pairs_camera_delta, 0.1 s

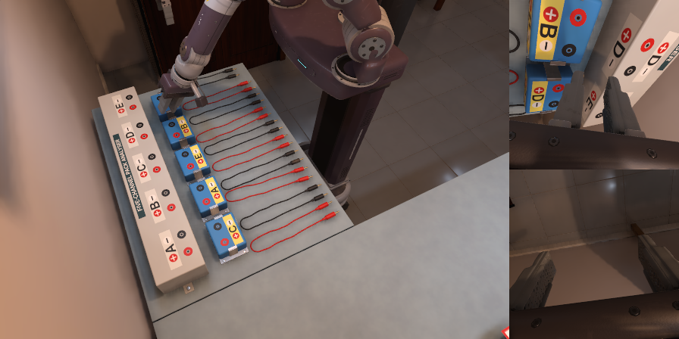R -336 -589 1265, 0 54 84, 44 76 -49, 94. L -259 -185 997, -50 49 71, -72 22 -66, 25. Base. Camera 870, 0 -54 -84

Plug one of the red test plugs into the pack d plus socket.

R: position x=+0 y=+0 z=+0 rotation rx=+0.0 ry=-0.1 rz=+0.0 | L: position x=+5 y=-39 z=+38 rotation rx=+0.4 ry=+6.6 rz=+10.0 | base forward=+0 left=+0 turn_left=+0.0
